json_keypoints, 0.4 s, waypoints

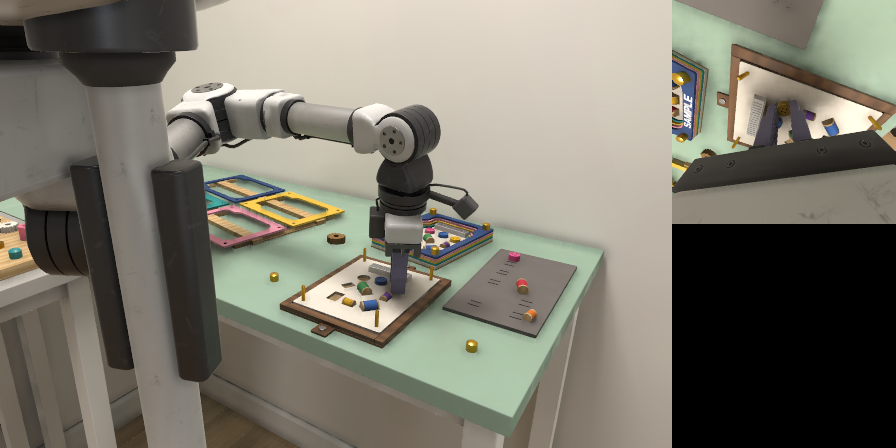R 491 -299 27, 13 2 -99, -97 -19 -14, 17. Base. Camera -205 -377 371, 91 23 -35, 25 -97 1
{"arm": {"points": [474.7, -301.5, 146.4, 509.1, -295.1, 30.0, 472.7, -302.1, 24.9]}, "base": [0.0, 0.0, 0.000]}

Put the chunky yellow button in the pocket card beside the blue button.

{"arm": {"points": [487.3, -299.0, 143.9, 506.0, -295.8, 24.5, 477.0, -301.3, 23.4]}, "base": [-0.1, 0.1, 0.000]}
